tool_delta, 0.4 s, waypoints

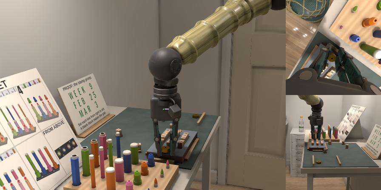R 53 406 904, 0 100 0, -100 0 2, 23. Camera 1236, -1 27 96, 100 3 0

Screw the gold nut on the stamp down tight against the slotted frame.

R494511500500500598498
